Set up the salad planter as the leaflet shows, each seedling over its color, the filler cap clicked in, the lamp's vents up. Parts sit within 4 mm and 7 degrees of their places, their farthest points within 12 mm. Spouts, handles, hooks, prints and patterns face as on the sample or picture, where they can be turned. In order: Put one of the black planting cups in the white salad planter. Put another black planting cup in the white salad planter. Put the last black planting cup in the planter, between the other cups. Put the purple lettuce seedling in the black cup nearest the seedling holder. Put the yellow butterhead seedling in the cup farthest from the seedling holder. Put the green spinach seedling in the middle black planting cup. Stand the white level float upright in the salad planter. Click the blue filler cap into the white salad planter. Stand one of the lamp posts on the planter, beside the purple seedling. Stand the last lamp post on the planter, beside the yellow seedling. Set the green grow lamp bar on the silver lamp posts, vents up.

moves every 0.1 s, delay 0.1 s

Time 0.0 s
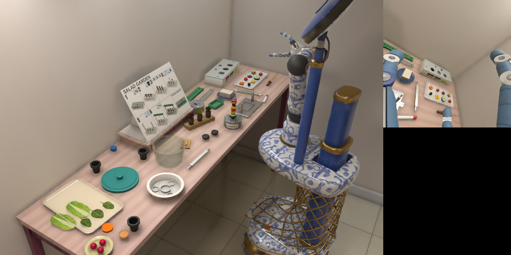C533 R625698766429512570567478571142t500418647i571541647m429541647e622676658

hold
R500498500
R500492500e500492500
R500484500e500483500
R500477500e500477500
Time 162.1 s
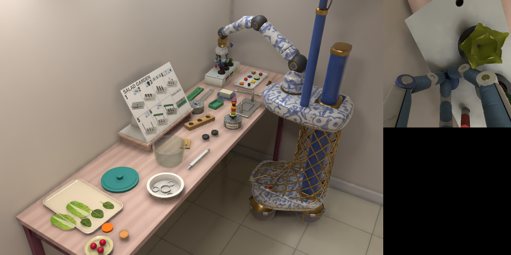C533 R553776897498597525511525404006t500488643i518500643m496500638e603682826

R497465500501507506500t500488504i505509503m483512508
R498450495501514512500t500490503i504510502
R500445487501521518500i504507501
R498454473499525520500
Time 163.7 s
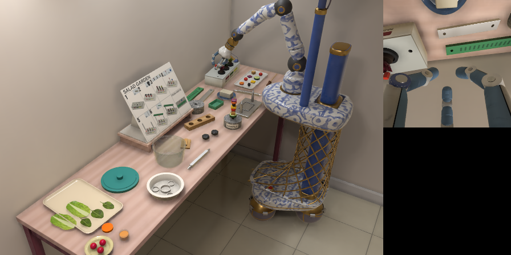C533 R540752821452587512416459464032t500476647i521512647m479512646e629647785

R490500435478520503500
R490500435478520502500
R490500435478521501500
R489499435477521500500
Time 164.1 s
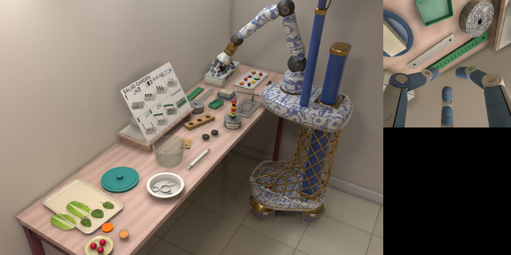C533 R536752793450586500414450505032t500476647i521512647m479512646e629646778

R489499435477520498500
R489500435477520497500
R489500435478520496500
R489499435478520495500
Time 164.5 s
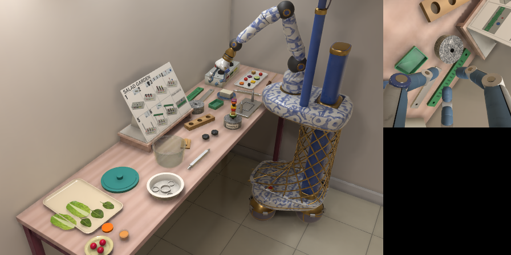C533 R531752766450586487420460545032t500476647i521512647m479512646e626648772

R489499435477520495500
R489500435477520495500
R489500436477520494500e488509479
R489500435477519493500
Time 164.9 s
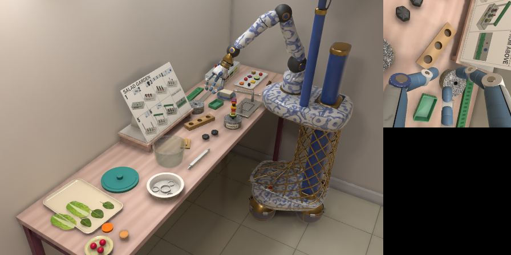C533 R527752739451583474435486575032t500476647i521512647m479512646e621651763

R489499435478519492500
R489500436478518490500
R489500435478518489500
R488500435478518488500
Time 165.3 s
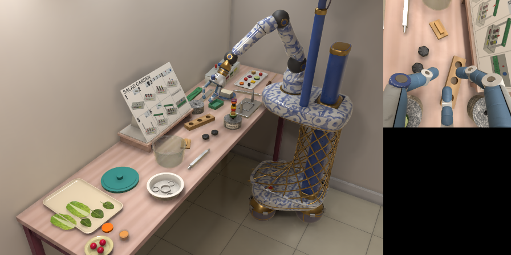C533 R523752711454580461458519589032t500476647i521512647m479512646e615657753

R488499435478517487500
R488499436479516486500
R488500436479516484500
R488501436480516483500
